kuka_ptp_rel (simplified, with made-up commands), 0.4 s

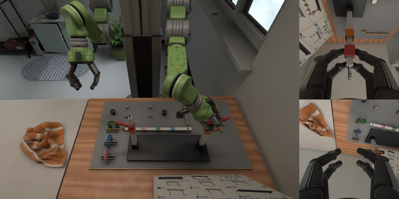R joints -1 -17 55 96 49 -134 -50, 529 -194 335, 47 -1 -88, -16 98 -10, 38, tips 18 -27 147, 18 27 147, -18 27 146, -18 -27 146. L joints -5 36 27 32 0 -121 42, 649 315 260, -2 66 -75, -100 -1 1, 20, tips 19 19 146, 18 -17 146, -18 -7 143, -18 8 143. Torso joints 816. Base. Camera 999 80 786, -66 -2 -75, -2 100 -2

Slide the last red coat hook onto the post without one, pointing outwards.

R: GRIP(37.9)
L: PTP_REL {A1 -0.03, A2 1.20, A3 -3.18, A4 -1.63, A5 -2.02, A6 4.06, A7 0.16}
L: GRIP(5.7)
L: SET_thumb({thumb_x 0.0, thumb_y 0.9, thumb_z 0.2})
L: SET_index({index_x 0.0, index_y -3.0, index_z 2.2})
